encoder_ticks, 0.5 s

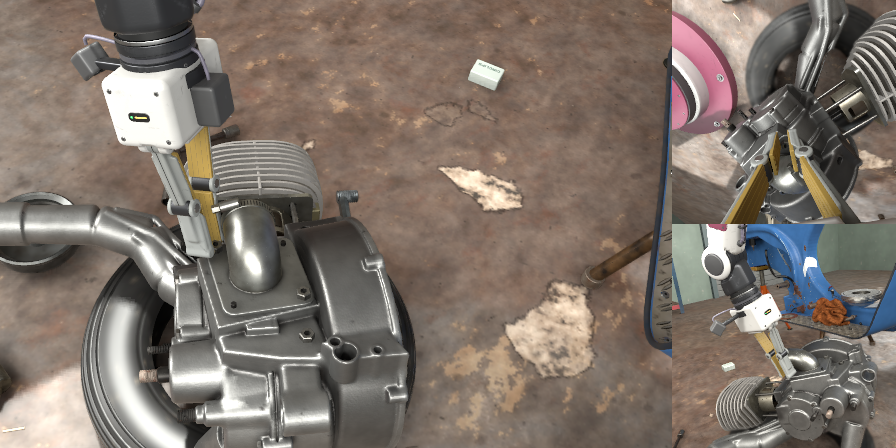R joints 20 111 46 -25 39 112, 424 -222 323, -30 -18 -94, 91 -36 -23, 13. Camera 24 -275 871, 60 -11 -79, -4 -99 10
2271,3316,2567,1765,2496,3320,13

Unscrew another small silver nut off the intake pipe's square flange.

2284,3237,2790,1543,2276,3023,7
